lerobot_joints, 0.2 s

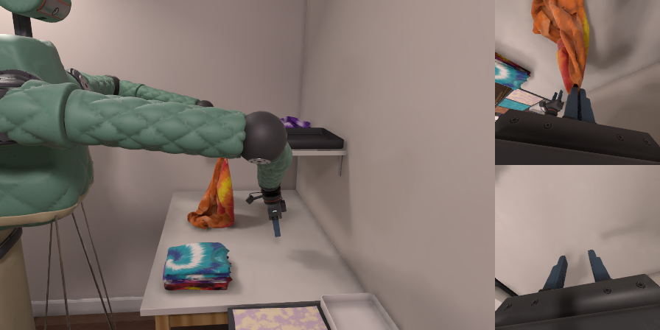R joints 86 8 -117 84 -103 60 -88, 790 140 872, 18 0 -98, 17 99 3, 40. L joints 22 89 -32 122 90 -52 -28, 628 481 1092, 35 -34 -87, 83 54 12, 3. Torso joints 824. Base. Camera 442 -1033 1472, 19 94 -27, 98 -19 2
{"right_j1.pos": 86.1, "right_j2.pos": 8.2, "right_j3.pos": -117.3, "right_j4.pos": 83.8, "right_j5.pos": -103.0, "right_j6.pos": 59.5, "right_j7.pos": -87.5, "right_grip.pos": 37, "left_j1.pos": 21.7, "left_j2.pos": 89.2, "left_j3.pos": -32.4, "left_j4.pos": 122.1, "left_j5.pos": 90.0, "left_j6.pos": -52.2, "left_j7.pos": -28.5, "left_grip.pos": 2, "t1.pos": 823.8, "forward.pos": 0.0, "left.pos": 0.0, "turn_left.pos": 0.0}

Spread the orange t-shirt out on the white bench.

{"right_j1.pos": 86.1, "right_j2.pos": 8.2, "right_j3.pos": -117.3, "right_j4.pos": 83.8, "right_j5.pos": -103.0, "right_j6.pos": 59.5, "right_j7.pos": -87.5, "right_grip.pos": 37, "left_j1.pos": 22.5, "left_j2.pos": 92.9, "left_j3.pos": -31.5, "left_j4.pos": 123.9, "left_j5.pos": 97.2, "left_j6.pos": -50.4, "left_j7.pos": -34.9, "left_grip.pos": 0, "t1.pos": 823.8, "forward.pos": 0.1, "left.pos": -0.1, "turn_left.pos": 0.0}
